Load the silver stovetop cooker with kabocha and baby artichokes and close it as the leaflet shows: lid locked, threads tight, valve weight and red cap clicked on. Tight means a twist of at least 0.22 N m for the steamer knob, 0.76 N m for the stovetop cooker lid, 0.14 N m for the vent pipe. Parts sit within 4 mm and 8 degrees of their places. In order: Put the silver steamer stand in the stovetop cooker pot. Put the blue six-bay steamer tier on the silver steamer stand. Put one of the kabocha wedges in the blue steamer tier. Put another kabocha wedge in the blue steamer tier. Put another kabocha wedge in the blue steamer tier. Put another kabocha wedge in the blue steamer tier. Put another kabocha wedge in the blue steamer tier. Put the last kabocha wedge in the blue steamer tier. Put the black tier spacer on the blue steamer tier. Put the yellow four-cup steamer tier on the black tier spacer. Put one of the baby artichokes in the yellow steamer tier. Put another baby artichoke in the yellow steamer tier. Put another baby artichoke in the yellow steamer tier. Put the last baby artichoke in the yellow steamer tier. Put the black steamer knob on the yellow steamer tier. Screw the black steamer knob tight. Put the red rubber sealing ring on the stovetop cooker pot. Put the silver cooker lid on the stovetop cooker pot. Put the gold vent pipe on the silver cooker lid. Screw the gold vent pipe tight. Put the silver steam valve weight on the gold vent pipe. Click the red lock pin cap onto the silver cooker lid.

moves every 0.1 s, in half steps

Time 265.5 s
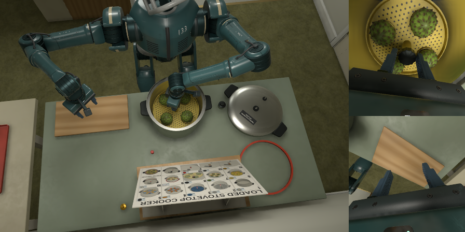C570 R414736341500600500437500422068e365702394 L505759355499600500475500403043e575679369

L500498500500390502500
L500500500500398500500
L500500500500434500500
L500500500500474500480
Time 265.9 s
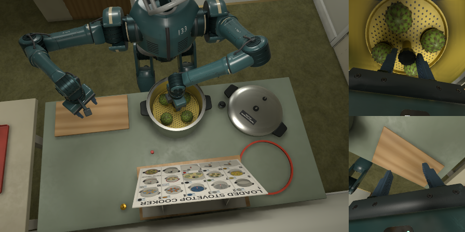C570 R414736341500600500437500422068e365702394 L505759355499600500542500409043e572674370

hold
hold
hold
hold
hold
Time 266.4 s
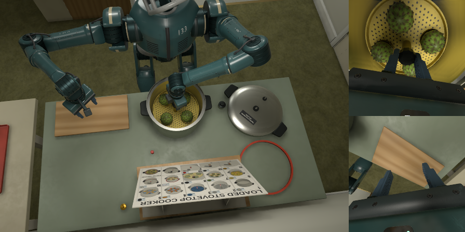C570 R414736341500600500437500422068e365702394 L505759355499600500544500410034e572674371

L500502500500542500500e503508496
L500502500500582500500
L500504500500598500500
L500504500500600500500
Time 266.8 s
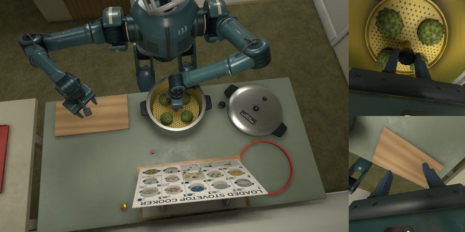C570 R414736341500600500437500422068e365702394 L505759355499600500499500400034e574677369

L500506500500600500500e509524491
L500508500500600500500
L500508500500602500500
L500508500500602500500
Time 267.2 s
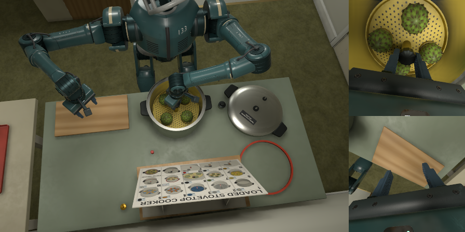C570 R414736341500600500437500422068e365702394 L505759355499600500432499426034e576682368

L500508500500600500500e505520495
L500508500500594500500e504514497
L500508500500560500500
L500508500500524500500
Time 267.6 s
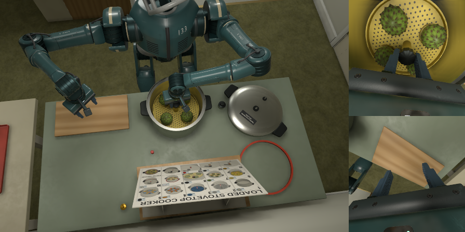C570 R414736341500600500437500422068e365702394 L505759355499600500403499478034e577685367

hold
hold
L500504500500502500510
L500500502500502500509
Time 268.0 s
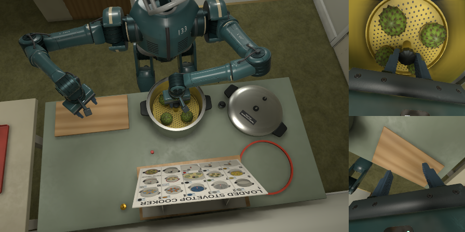C570 R414736341500600500437500422068e365702394 L505760355499600500402499480036e577685367

hold
hold
hold
hold
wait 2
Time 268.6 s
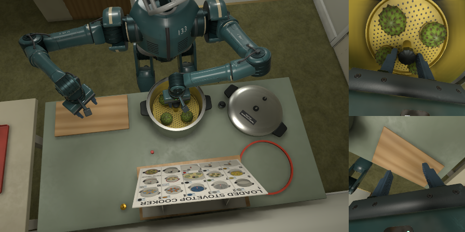C570 R414736341500600500437500422068e365702394 L505759355499600500402499480043e577685367

L500476500
L500448498
L504416497500496500500
L513400496500490500481
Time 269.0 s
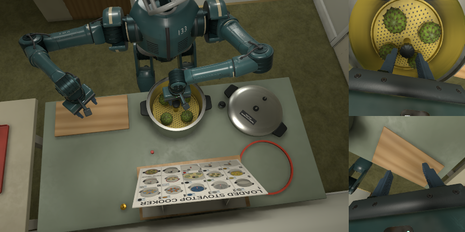C570 R414736341500600500437500422068e365702394 L505749355499600500402499479043e579681369

L538404489500472500500
L565426481500454500500e552468545
L591458472502428500500e564480551
L601486467502410500500e568492552
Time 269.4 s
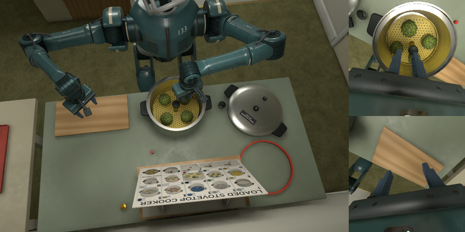C570 R414736341500600500437500422068e365702394 L518733351498600500414499449024e589674378

L601504467500400500500e562502547
L597514471500396498500e555506544
L595524470500394498500e547510541
L593528470500396500500e543514538
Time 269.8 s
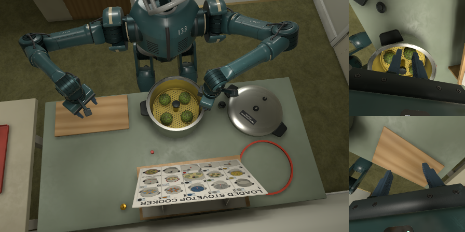C570 R414736341500600500437500422068e365702394 L539736345498600500473500404024e601676388

L591532470500396500500e538514533
L591534472500396498500e534516531
L591536472500396498500e529516526
L591536472500396500500e527518524
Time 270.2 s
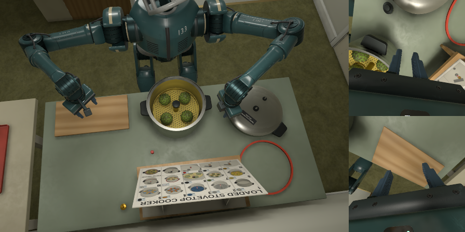C570 R414736341500600500437500422068e365702394 L559743338499600500548501412024e609679395

L589538472500396500500e524522519
L589540472500396498500e524536513
L587542471500396498500e523540509
L587542471498396498500e523544509
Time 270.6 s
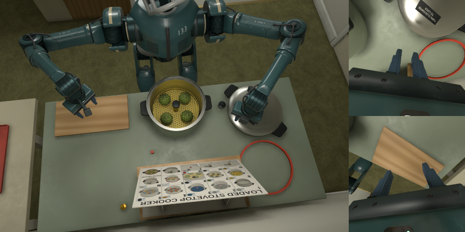C570 R414736341500600500437500422068e365702394 L577751332499600500595501469024e614686398

L588544474498394498500e517534508
L588544474500396500500e510528501
L587542471500396500500e508534497
L589544472500396500500e505532493
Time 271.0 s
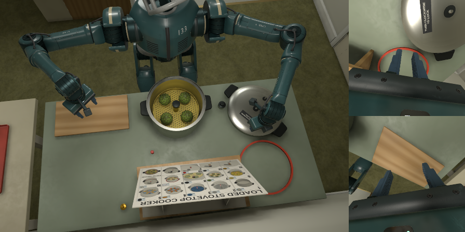C570 R414736341500600500437500422068e365702394 L596761326499600500589501545024e617693398

L593548472500404498500
L595552470500416498500
L591550470498438498500
L578544474498460500500
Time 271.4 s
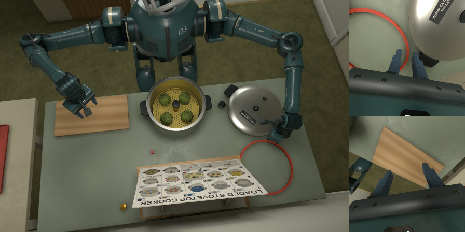C570 R414736341500600500437500422068e365702394 L616771321500600500547500588024e616699394

L557530479498480500500
L538520485
L519510492
L506504497500500498500
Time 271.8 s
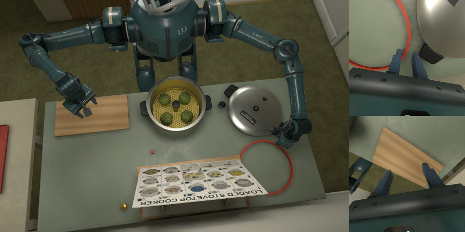C570 R414736341500600500437500422068e365702394 L626776318499600499539501592024e614704390

hold
L498500500500500500500
L500502502
L501518504
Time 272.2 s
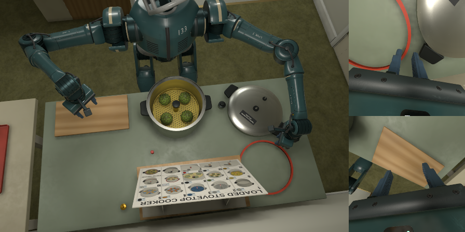C570 R414736341500600500437500422068e365702394 L626777318500600499539501592024e613704390

L503536506
L503556504
L502564502
L500556500
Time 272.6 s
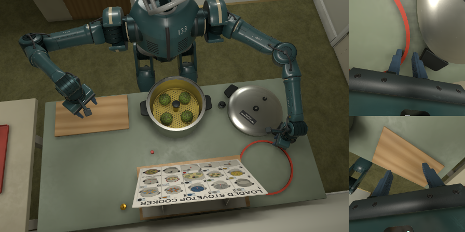C570 R414736341500600500437500422068e365702394 L626787319500600499539501592024e613708389

L500540500
L500524500
L500514500
hold
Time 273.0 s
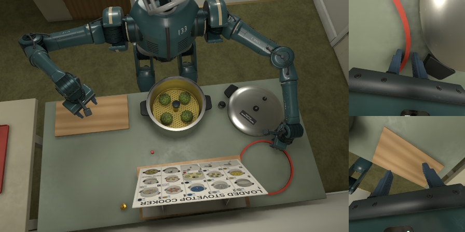C570 R414736341500600500437500422068e365702394 L626793319500600499539501592024e612712388

L500502500
L500500500500500500476
hold
hold
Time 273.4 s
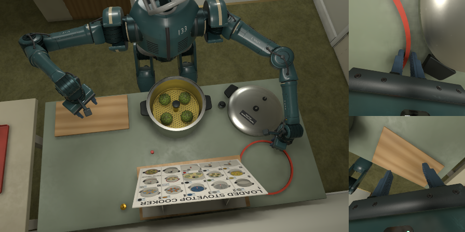C570 R414736341500600500437500422068e365702394 L626793319500600499539501592011e612712388

hold
hold
hold
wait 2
L500478500
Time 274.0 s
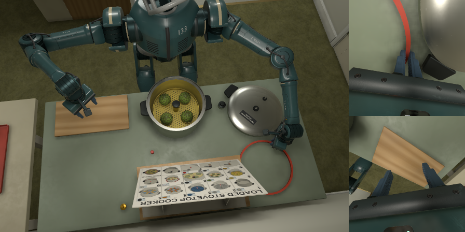C570 R414736341500600500437500422068e365702394 L626793319500600499539501592008e612712388

L500454500
L502438502
L503436506e509464519
L508428517e516462530
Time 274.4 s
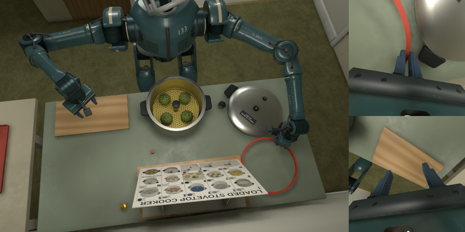C570 R414736341500600500437500422068e365702394 L627780319500600499539501592008e614706391

L512416530e522460545
L512396542e526456558
L507380551e525454566
L494374558500502500500
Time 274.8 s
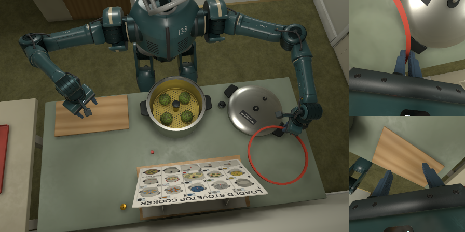C570 R414736341500600500437500422068e365702394 L629758329500600499539501592008e619697402

L480374560500508500500
L460384557502538500500
L440400554502570500500
L421420548502592500500
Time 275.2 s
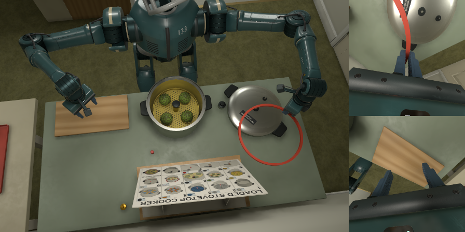C570 R414736341500600500437500422068e365702394 L619735341500600499568501573008e623692415

L407438544502600500500e503488525
L394458536502602500500e499486510
L383476531502600502500e494484497
L374494523502586502500e490482485
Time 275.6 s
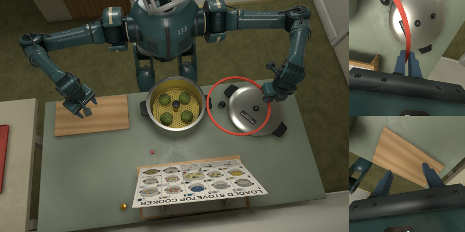C570 R414736341500600500437500422068e365702394 L596727348500600499600500510008e623689417

L368508519500564502500e486480472
L361520514500538502500e478474457
L359530509e469470443
L358538505e459466432
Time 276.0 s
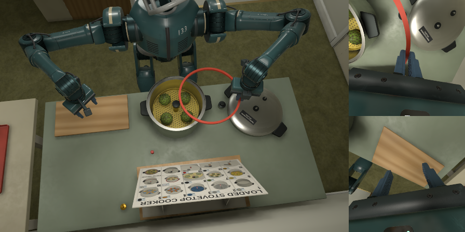C570 R414736341500600500437500422068e365702394 L568731351500600499599499487008e618684409

L363542502e448466424
L373542501e442470424
L385538499e439478427
L409530498e449486441
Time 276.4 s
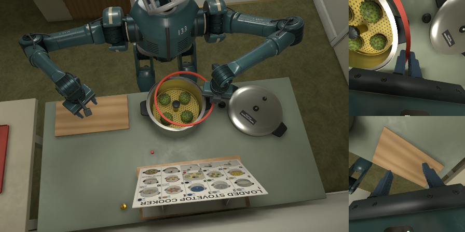C570 R414736341500600500437500422068e365702394 L542739351500600499599500487008e607677394

L436526499e461494458
L466526499e479502475
L488530500502500502500e494508487
L498518500
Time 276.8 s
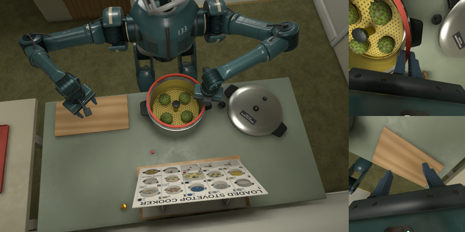C570 R414736341500600500437500422068e365702394 L536745351499600500599501487008e601677387

L500506500
hold
hold
L504514497
L509526493
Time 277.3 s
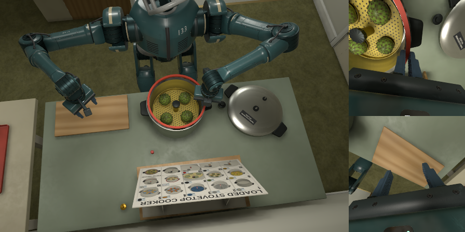C570 R414736341500600500437500422068e365702394 L537747350499600500599501487008e601677387

L509524495
L504516499500500502500
hold
L500502500500500500512
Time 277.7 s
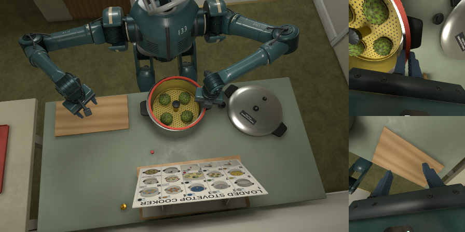C570 R414736341500600500437500422068e365702394 L538750350499600500599501487008e602679387

hold
hold
hold
L498500500
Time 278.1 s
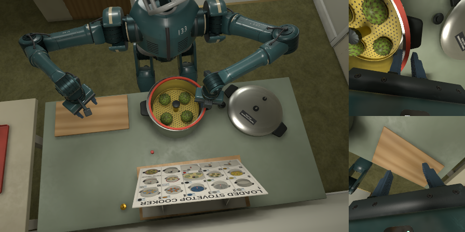C570 R414736341500600500437500422068e365702394 L538750350499600500599501487020e602679387

L496500499
L494500501
L492500501
L490500503
